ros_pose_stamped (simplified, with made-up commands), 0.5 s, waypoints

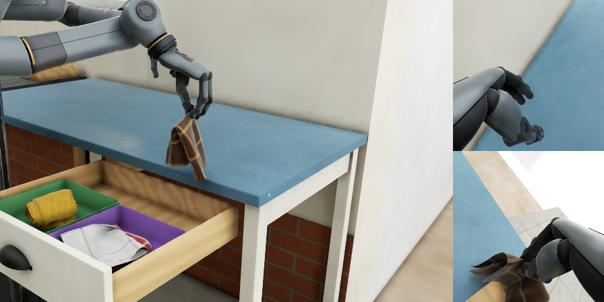R 393 -349 956, 5 -3 -100, 91 -42 6, 0, tips 17 35 125, 24 51 125, 6 53 126, -13 47 121. L 424 254 931, -2 0 -100, -98 -18 1, 49, tips 17 -14 123, 27 -80 124, 6 -80 124, -16 -80 121. Base. Camera 170 -1361 1213, 27 91 -32, 96 -27 4
right_pose: {position: {x: 0.3930, y: -0.3487, z: 0.9557}, orientation: {x: 0.842, y: 0.539, z: 0.014, w: 0.024}}
right_gripper: {position: 0.0002}
right_thumb: {thumb_x: 0.0167, thumb_y: 0.0352, thumb_z: 0.1248}
right_index: {index_x: 0.0238, index_y: 0.0505, index_z: 0.1249}
right_middle: {middle_x: 0.0056, middle_y: 0.0532, middle_z: 0.1260}
right_ring: {ring_x: -0.0126, ring_y: 0.0475, ring_z: 0.1207}
left_pose: {position: {x: 0.4238, y: 0.2543, z: 0.9309}, orientation: {x: 0.769, y: -0.639, z: -0.006, w: 0.005}}
left_gripper: {position: 0.0495}
left_thumb: {thumb_x: 0.0169, thumb_y: -0.0138, thumb_z: 0.1234}
left_index: {index_x: 0.0265, index_y: -0.0795, index_z: 0.1245}
left_middle: {middle_x: 0.0056, middle_y: -0.0800, middle_z: 0.1245}
left_ring: {ring_x: -0.0155, ring_y: -0.0799, ring_z: 0.1209}
base: {forward: 0.0000, left: 0.0000, turn_left: 0.000}

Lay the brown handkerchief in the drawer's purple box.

right_pose: {position: {x: 0.2684, y: -0.4669, z: 0.9281}, orientation: {x: 0.664, y: 0.747, z: 0.012, w: 0.008}}
right_gripper: {position: 0.0001}
right_thumb: {thumb_x: 0.0195, thumb_y: 0.0590, thumb_z: 0.1161}
right_index: {index_x: 0.0228, index_y: 0.0387, index_z: 0.1200}
right_middle: {middle_x: 0.0056, middle_y: 0.0459, middle_z: 0.1225}
right_ring: {ring_x: -0.0123, ring_y: 0.0474, ring_z: 0.1207}
left_pose: {position: {x: 0.4240, y: 0.2547, z: 0.9308}, orientation: {x: 0.769, y: -0.639, z: -0.006, w: 0.004}}
left_gripper: {position: 0.0497}
left_thumb: {thumb_x: 0.0170, thumb_y: -0.0136, thumb_z: 0.1234}
left_index: {index_x: 0.0267, index_y: -0.0796, index_z: 0.1245}
left_ring: {ring_x: -0.0157, ring_y: -0.0801, ring_z: 0.1209}
